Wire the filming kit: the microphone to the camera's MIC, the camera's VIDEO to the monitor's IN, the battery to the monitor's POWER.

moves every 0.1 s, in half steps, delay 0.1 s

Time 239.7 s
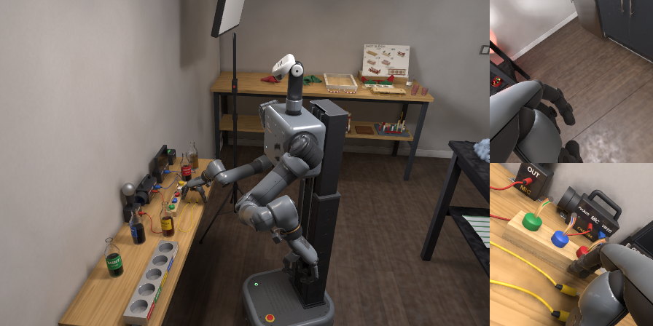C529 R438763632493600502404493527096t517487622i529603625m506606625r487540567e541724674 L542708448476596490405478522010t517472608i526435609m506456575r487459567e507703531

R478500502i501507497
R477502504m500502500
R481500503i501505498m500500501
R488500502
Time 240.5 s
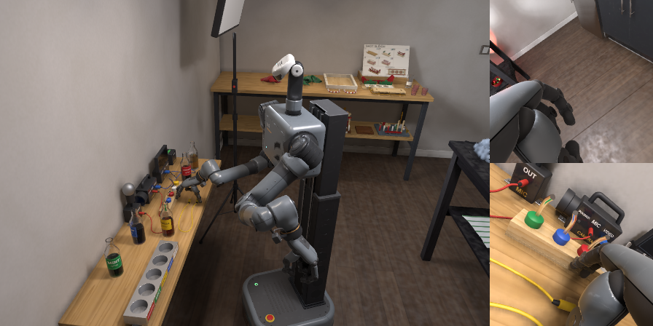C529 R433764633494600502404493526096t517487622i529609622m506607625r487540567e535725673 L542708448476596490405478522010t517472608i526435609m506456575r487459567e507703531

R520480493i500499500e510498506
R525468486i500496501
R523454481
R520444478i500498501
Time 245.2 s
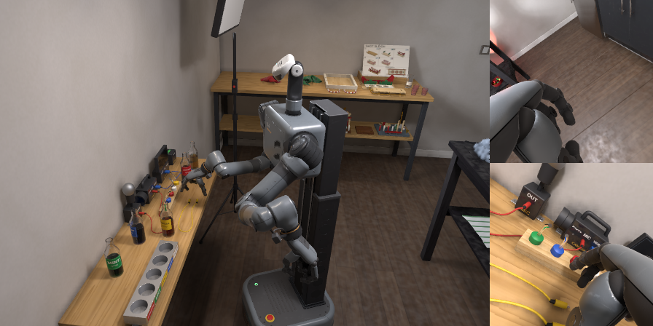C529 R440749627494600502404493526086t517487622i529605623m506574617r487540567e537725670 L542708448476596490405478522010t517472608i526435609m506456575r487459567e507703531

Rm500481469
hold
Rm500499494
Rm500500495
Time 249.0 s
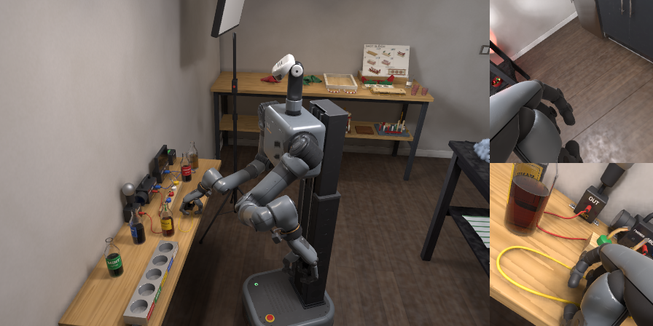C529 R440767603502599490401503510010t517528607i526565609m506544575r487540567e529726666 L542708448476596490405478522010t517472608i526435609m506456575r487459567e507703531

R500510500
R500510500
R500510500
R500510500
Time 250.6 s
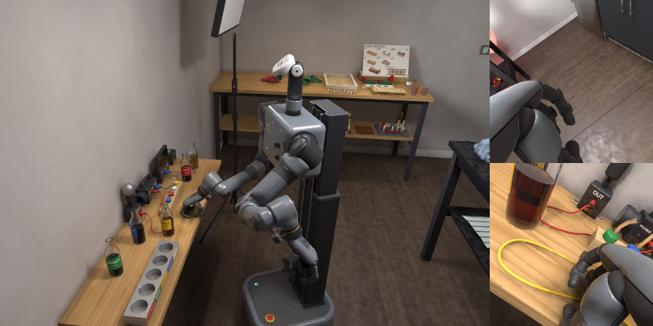C529 R440771602502599490401503510010t518528608i526565609m506544575r487540567e529727666 L542708448476596490405478522010t517472608i526435609m506456575r487459567e507703531

Ri499495500
Ri499495500
Ri499495500
Rt499501500i499495500
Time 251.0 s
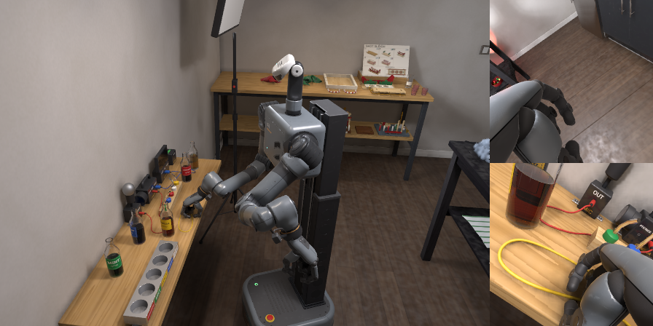C529 R440771602502599490401503510002t518532608i525558609m506544575r487540567e529727666 L542708448476596490405478522010t517472608i526435609m506456575r487459567e507703531

R500502500t499503500i499495500
Rt500504500i500495500
Rt500504500i500496500
Rt500504500i500495499
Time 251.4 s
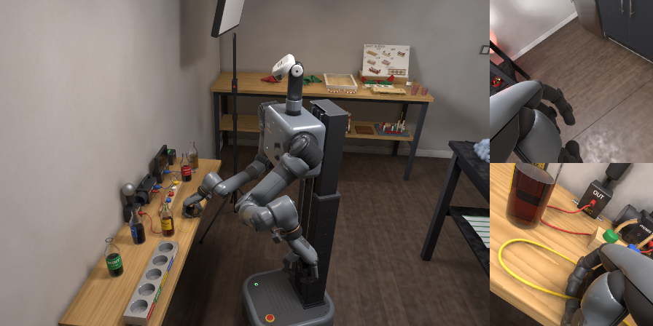C529 R440771602502599490401503510000t517535607i524552609m506544575r487540567e529727666 L542708448476596490405478522010t517472608i526435609m506456575r487459567e507703531

Rt500504500i500496499
Rt500504500i500496499
Rt500501499i500499499
Rt500504498i500496498m500500498r500500498
Rt500506497i499494496m500500497r500500497
Rt501507497
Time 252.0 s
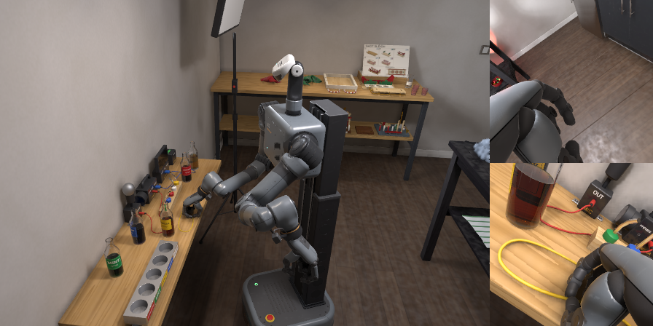C529 R440771602502599490401503510000t518536608i524550609m506544574r487540566e529727666 L542708448476596490405478522010t517472608i526435609m506456575r487459567e507703531

Ri500494496m500500497r500500497
Rm500500497r500500497
Rm500500497r500500497
Rm500500497r500500497
Rm500500497r500500497
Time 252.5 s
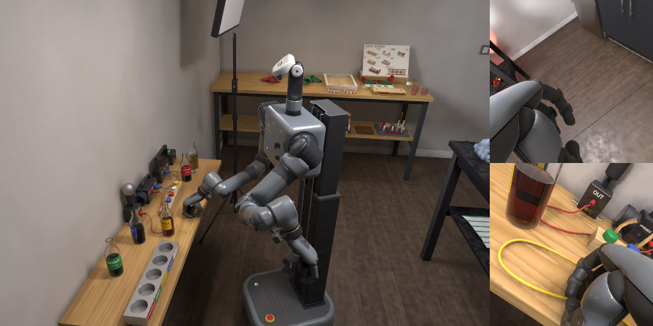C529 R440771602502599490401503510000t518537608i524550609m506544570r487540562e529727666 L542708448476596490405478522010t517472608i526435609m506456575r487459567e507703531

R499498502m500500497
R499492502m500500497r500501497
R499482502m500500497
R501472503
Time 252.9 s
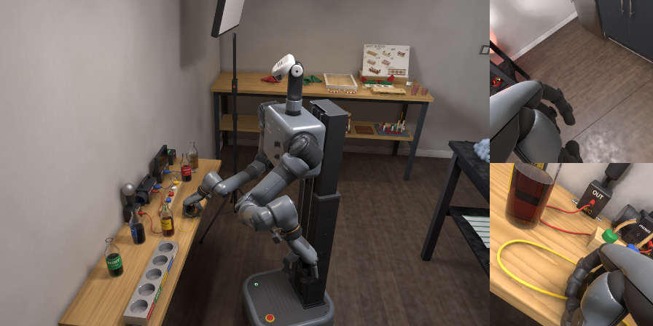C529 R440770603502599490401503510000t518537608i524550609m506544566r487541558e529727666 L542708448476596490405478522010t517472608i526435609m506456575r487459567e507703531

R503468503t500506498m500501498r500501499
R501474503t500504498i500496498
R499482502t500503498i500497498m500500501r500501501
R499490502m500500502r500500502
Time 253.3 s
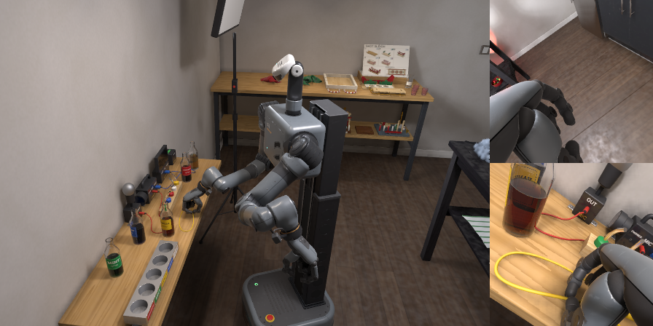C529 R440764603502599490401503510000t518537608i524550609m506545564r487542557e529726666 L542708448476596490405478522010t517472608i526435609m506456575r487459567e507703531

Rm500499503
Rr500499502
Rm500500502
R499498502
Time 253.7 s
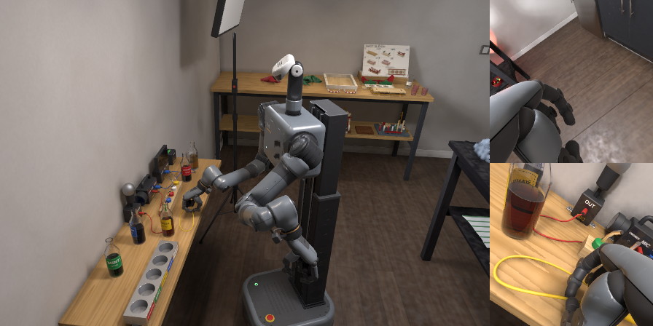C529 R440763603502599490401503510000t518536608i524550609m506544566r487542559e529726666 L542708448476596490405478522010t517472608i526435609m506456575r487459567e507703531

R501490509
R501478518499502497500
R501462529498504495500
R501452539499506493500
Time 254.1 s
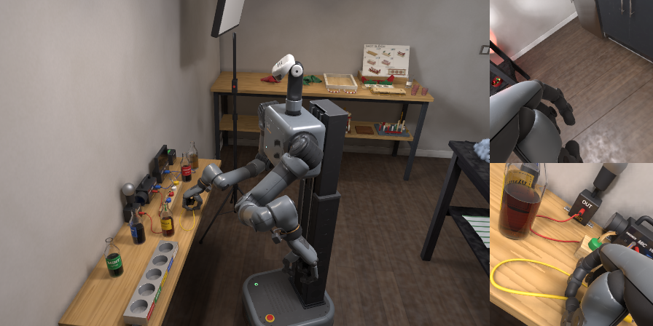C529 R440761605503599489401504510000t518536608i524550609m506544567r487541560e530726667 L542708448476596490405478522010t517472608i526435609m506456575r487459567e507703531

R502444548499510493500
R503442557499512491500
R504446564499512491500t500504499i500496498
R504450571499514493500t500505498m500500499e502496516
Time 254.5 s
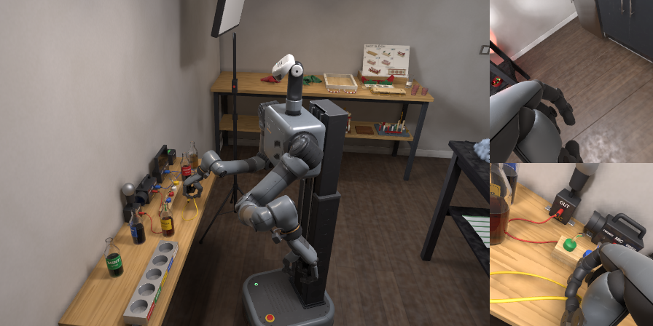C529 R441749616508599488402510517000t518536608i524550609m506544567r487541560e530726669 L542708448476596490405478522010t517472608i526435609m506456575r487459567e507703531

R504454575499518493500i499495497m500500498r500501499e502496516
R505460578500520494500i500496497
R505466578500520496500t500504498m500500498r500501498
R505474578499522497500t500505498m500500499r500500499
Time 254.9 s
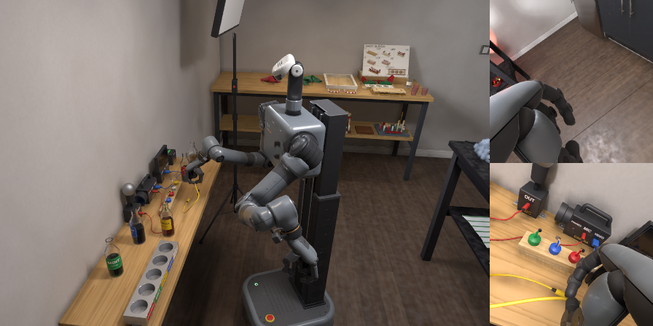C529 R442739632511598485405515529000t518536608i524550609m506544566r487542559e531725672 L542708448476596490405478522010t517472608i526435609m506456575r487459567e507703531

R506484582498526499500t500503498i500497498
R507492585499528502500m500500501r500499501
R507498585500530504500m500500502
R507504585500532504500r500500502
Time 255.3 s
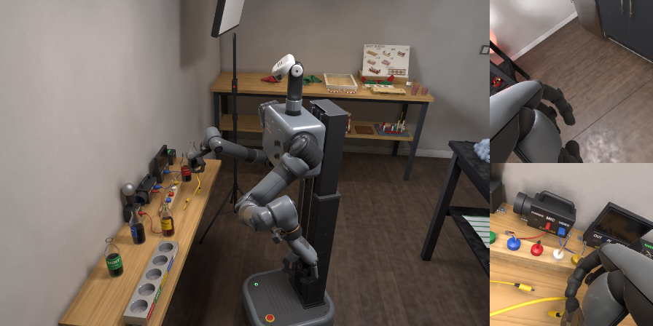C529 R443734650508598482413516546000t518536608i524550609m506544565r487542558e536725673 L542708448476596490405478522010t517472608i526435609m506456575r487459567e507703531

R507508583500532506500t500504499r500500501e536494508
R507508583501530507500
R508510581503530510500
R508512577503530510500
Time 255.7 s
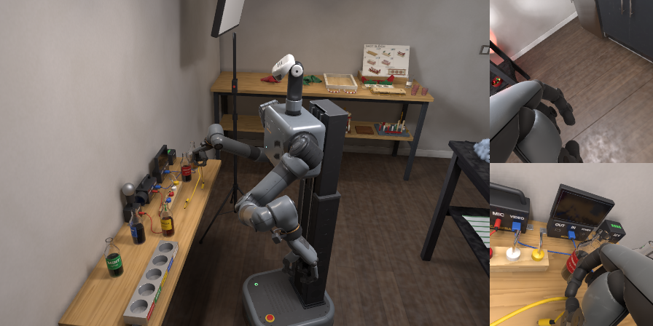C529 R444736668499598481425512566000t518536608i524550609m506544567r487542560e544724675 L542708448476596490405478522010t517472608i526435609m506456575r487459567e507703531

R509512575504530510500t500504498i500496498e530490510
R506512576504530510500t500503498e529486525
R506512576504528510500e525486519
R507514574503528510500m500500501e520492504
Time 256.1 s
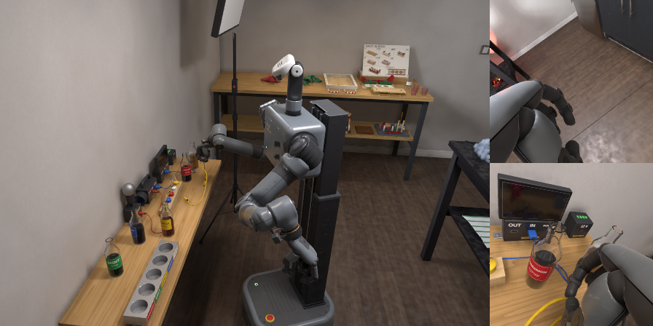C529 R446738685487598485442505581000t518537608i524550609m506544567r487542560e551721677 L542708448476596490405478522010t517472608i526435609m506456575r487459567e507703531

R506516571503528510500i500497498e513498494
R503520566501526509500e507502492
R503524562500524506500e507496505
R502528559500522506500e503496510
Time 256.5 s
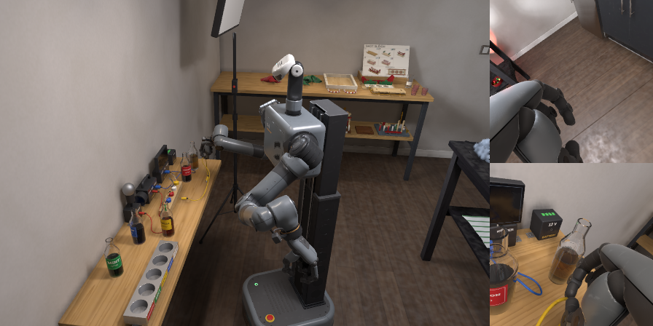C529 R446742701477597489459501591000t518536608i524550609m506544568r487542560e554721676 L542708448476596490405478522010t517472608i526435609m506456575r487459567e507703531

R500532558500520504500e499500502
R501532556500520504500e493504497
R501530552500520504500e491504496
R501530550499518504500
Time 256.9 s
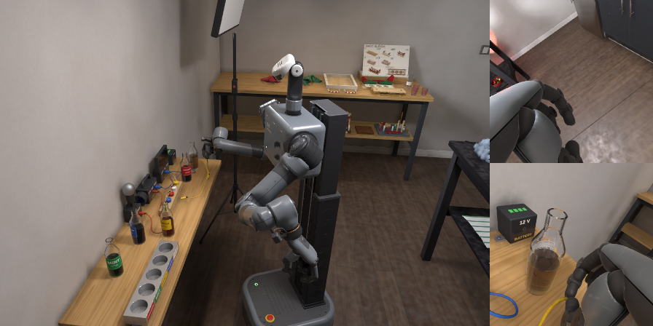C529 R446748715472596493475500597000t518536608i524550609m506544568r487542560e553720677 L542708448476596490405478522010t517472608i526435609m506456575r487459567e507703531

R499530549499516504500
R500532548501514503500
R501530546502512501500
R501530541500510500500
